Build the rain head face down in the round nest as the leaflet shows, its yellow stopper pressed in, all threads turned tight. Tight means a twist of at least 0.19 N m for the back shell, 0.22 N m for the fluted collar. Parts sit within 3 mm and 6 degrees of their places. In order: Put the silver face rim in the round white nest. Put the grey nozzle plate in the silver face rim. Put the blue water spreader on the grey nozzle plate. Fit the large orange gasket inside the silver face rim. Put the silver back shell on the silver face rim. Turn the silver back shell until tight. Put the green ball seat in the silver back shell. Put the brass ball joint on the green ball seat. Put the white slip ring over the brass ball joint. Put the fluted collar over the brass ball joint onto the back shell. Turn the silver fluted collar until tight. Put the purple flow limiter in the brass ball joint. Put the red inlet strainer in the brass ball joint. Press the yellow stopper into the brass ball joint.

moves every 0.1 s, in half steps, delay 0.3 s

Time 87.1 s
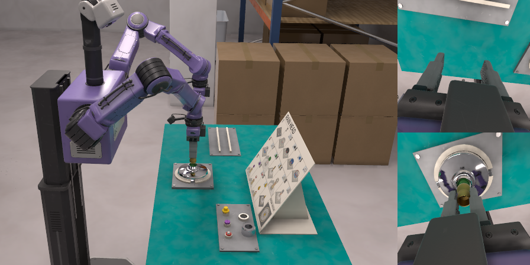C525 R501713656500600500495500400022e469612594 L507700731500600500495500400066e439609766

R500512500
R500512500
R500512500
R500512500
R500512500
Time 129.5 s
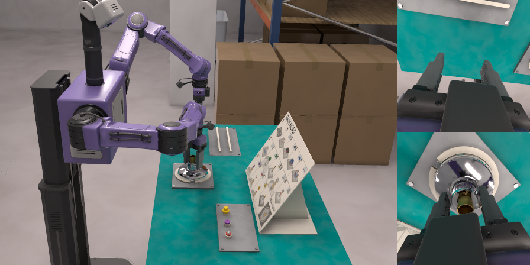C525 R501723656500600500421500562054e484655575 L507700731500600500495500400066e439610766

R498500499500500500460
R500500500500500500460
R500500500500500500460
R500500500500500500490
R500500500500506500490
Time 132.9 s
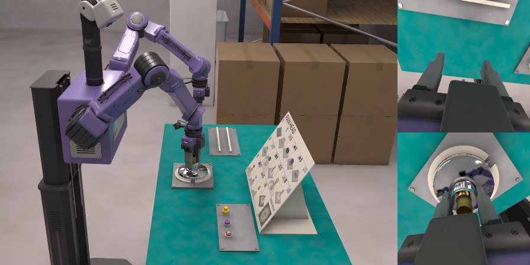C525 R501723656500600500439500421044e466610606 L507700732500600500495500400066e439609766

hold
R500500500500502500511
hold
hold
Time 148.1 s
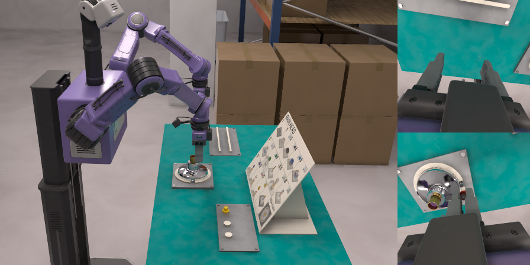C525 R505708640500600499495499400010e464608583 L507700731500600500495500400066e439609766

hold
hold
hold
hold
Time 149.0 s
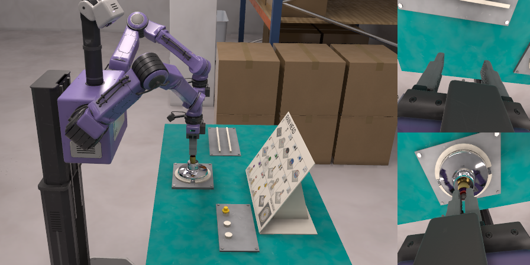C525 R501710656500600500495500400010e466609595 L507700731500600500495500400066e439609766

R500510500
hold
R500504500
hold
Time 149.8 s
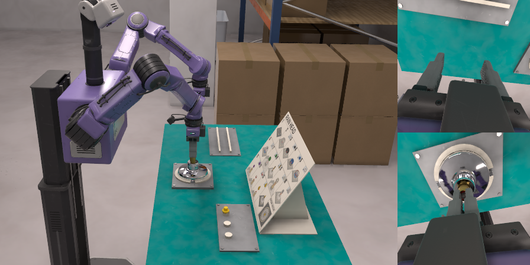C525 R501713656500600500495500400005e467610596 L507700731500600500495500400066e439609766

hold
R500500500500500500521
hold
hold
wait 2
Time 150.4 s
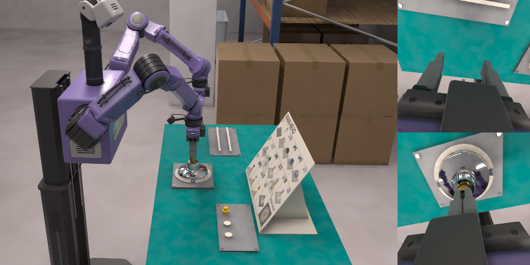C525 R501713657500600500495500400019e467610596 L507700731500600500495500400066e439609766

hold
R505486488500500500506
R512474471
R527472436
R543482402
R554496377e498506408
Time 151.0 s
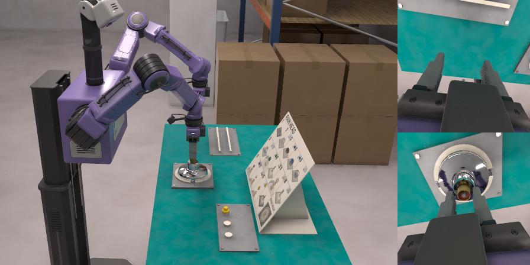C525 R501712656500600500495500400032e467610596 L507700731500600500495500400066e439609766

R559504366e499514404
R560512361e498522405
R559516360e495526411
R560518361e494528415
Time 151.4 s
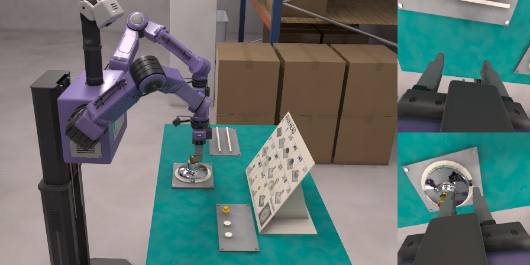C525 R507709641500600500495500400032e465608586 L507700731500600500495500400066e439609766

R560518361e493532420
R560522361e494536425
R559528363e495540432
R554536374e501544445
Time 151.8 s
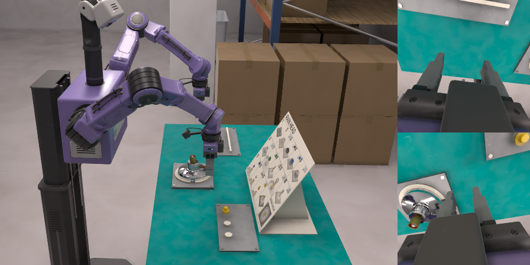C525 R517711619500600500495500400032e465612571 L507700731500600500495500400066e439609766

R548544390
R533546423
R520544453
R508530478
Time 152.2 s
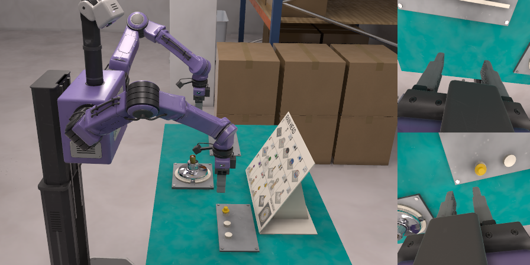C525 R526716598500600500495500400032e464618560 L507700731500600500495500400066e439609766

hold
hold
hold
hold
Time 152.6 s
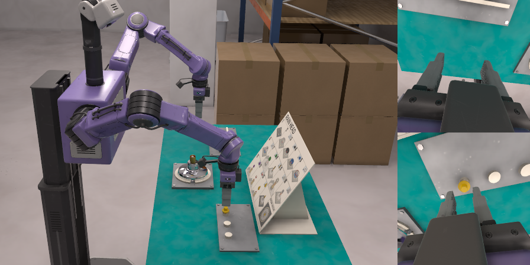C525 R529722590500600500495500400032e465624556 L507700731500600500495500400066e439610766

R502512501
R502522501
R502532501
R500532500
R500528500
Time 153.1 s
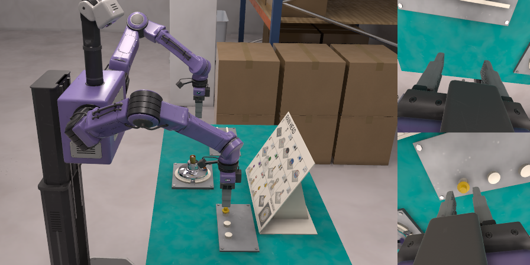C525 R529723589500600500495500400032e466624556 L507700731500600500495500400066e439609766

R500524500
hold
hold
hold
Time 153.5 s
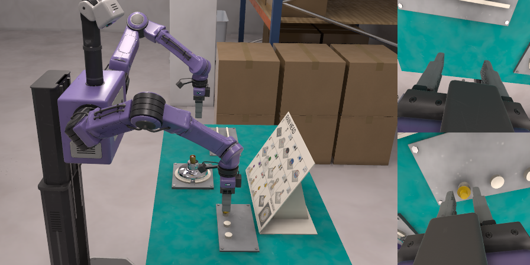C525 R529728590500600500495500400032e467626557 L507700731500600500495500400066e439609766

hold
R500500500500500500468
hold
hold
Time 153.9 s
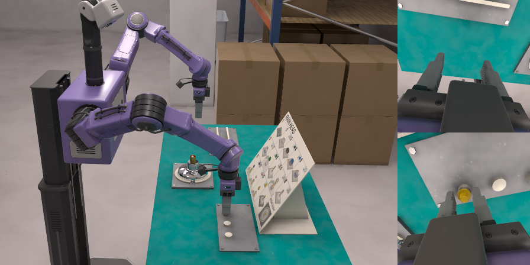C525 R529730590500600500495500400032e468627558 L507700731500600500495500400066e439609766

hold
R500498500
R499486502
R497470503e489490491
R491442516
R484420537
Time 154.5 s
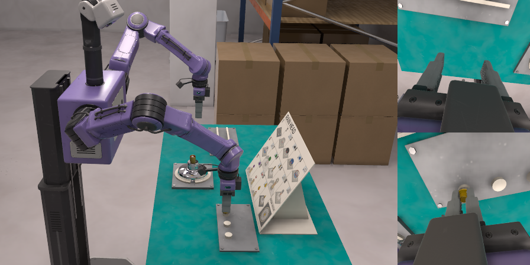C525 R529730590500600500495500400012e468627558 L507700731500600500495500400066e439610766

R469414566
R458420594
R449438613e489450546
R445454624e497458556
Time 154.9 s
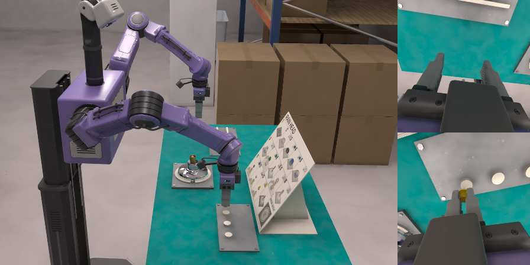C525 R528723592500600500495500400012e466623557 L507700731500600500495500400066e440609766

R441470629e501464562
R439478630e503468572
R439482633e505472576
R438484635
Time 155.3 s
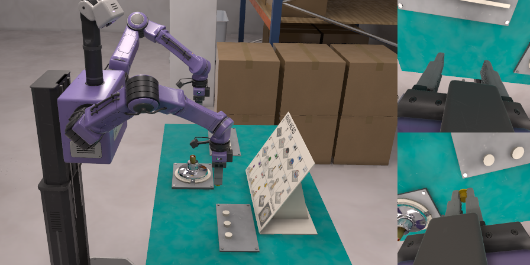C525 R522712608500600499495500400012e464615564 L507700731500600500495500400066e440609766

R438486635
R439488633
R443492623e501490584
R449498610e502498574
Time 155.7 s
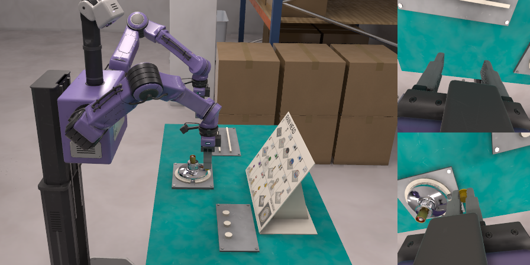C525 R513708629500600499495499400012e464610576 L507700731500600500495500400066e440609766

R463508582
R475516553
R486516528
hold
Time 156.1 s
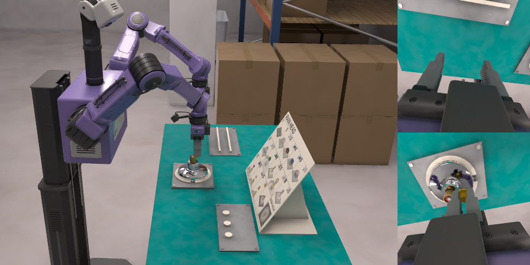C525 R504707649500600499495499400012e465607590 L507700731500600500495500400066e440609766

hold
hold
hold
R500504500
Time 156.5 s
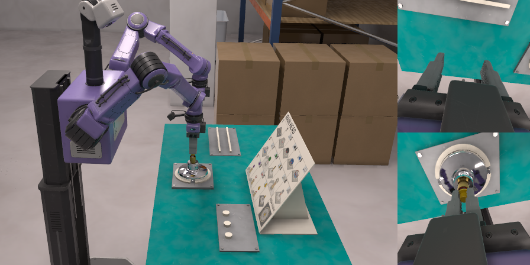C525 R501709656500600500495500400012e466608595 L507700731500600500495500400066e439609766

R500506500
R500510500
R500510500
R500510500
R500510500
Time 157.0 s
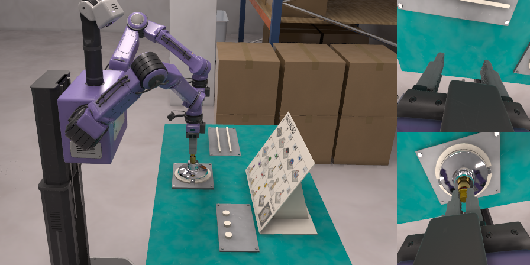C525 R501709656500600500495500400012e466608596 L507700731500600500495500400066e439609766

R501508498
R501506498
hold
hold
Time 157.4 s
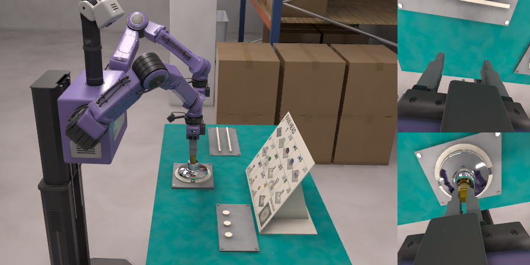C525 R501711657500600500495500400012e466609596 L507700731500600500495500400066e439609766

hold
R498506499
R500512500
R498516499
R498522499
R500524500
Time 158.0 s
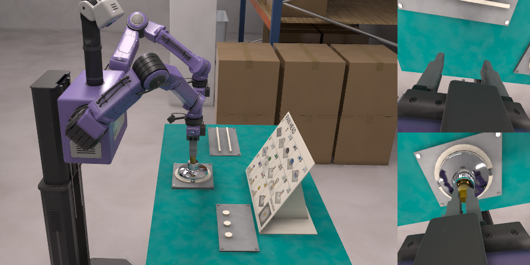C525 R501712656500600500495500400012e466609596 L507700731500600500495500400066e439609766

R500528500
hold
hold
R500516500
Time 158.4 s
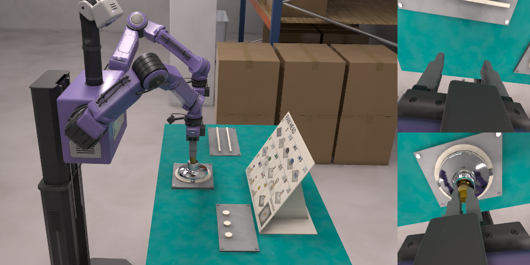C525 R501712656501600500495500400013e467609597 L507700731500600500495500400066e440609766

R500508500
R500502500
R498498499
R498494499
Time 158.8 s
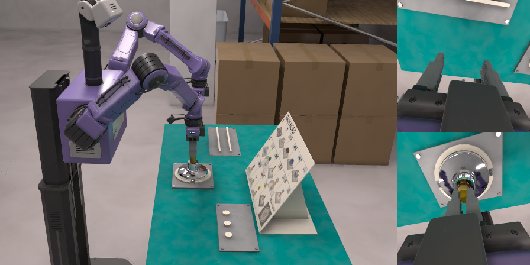C525 R501712656501600500495500400012e467609597 L507700731500600500495500400066e440609766

R498490499
hold
R500494500
hold
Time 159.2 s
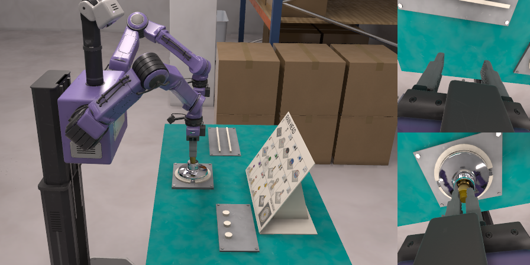C525 R501712656500600500495500400012e466609597 L507700731500600500495500400066e439610766

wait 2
R500500500
R500504500
R500506500
R500506500
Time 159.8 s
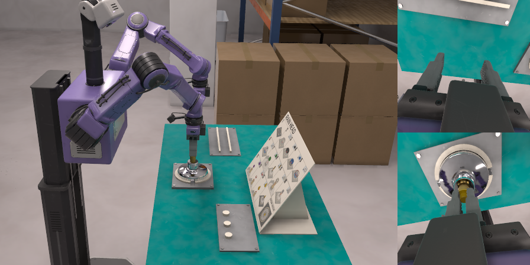C525 R501711656500600500495500400012e466609597 L507700731500600500495500400066e439609766

hold
hold
hold
R498500499500500500520
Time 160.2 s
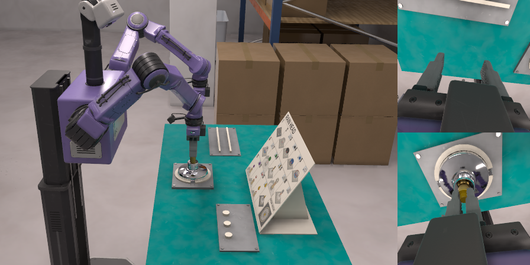C525 R501712656500600500495500400012e466609597 L507700731500600500495500400066e439609766

hold
hold
R500500500
hold
hold
